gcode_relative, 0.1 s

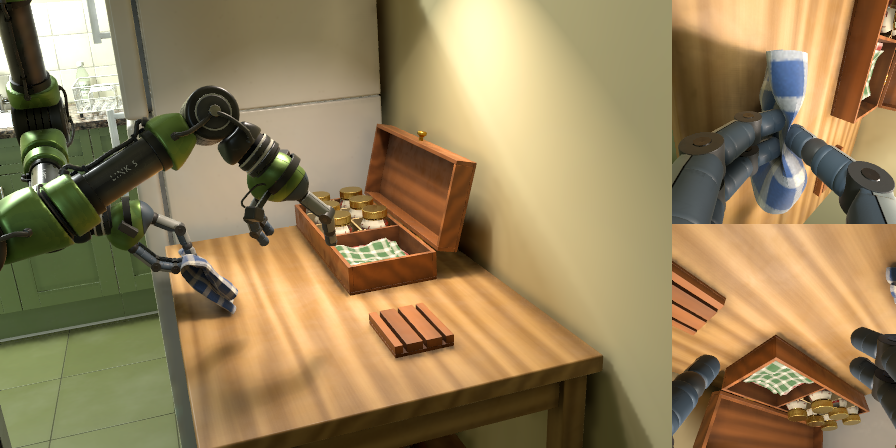R 467 -120 172, 26 34 -90, -79 62 0, 93, tips 0 -55 145, 12 54 146, -12 55 146. L 302 73 94, 74 0 -67, 67 0 74, 0, tips 0 8 147, 12 -7 148, -12 -8 148. Base. Camera 263 -1073 522, 26 91 -33, 95 -29 -7

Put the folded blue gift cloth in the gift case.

T1 G91 G1 X0.0 Y0.0 Z0.0 A0.0 B0.0 C0.0 S93.0
T2 G91 G1 X6.5 Y-0.1 Z6.9 A0.0 B0.2 C0.3 S0.0
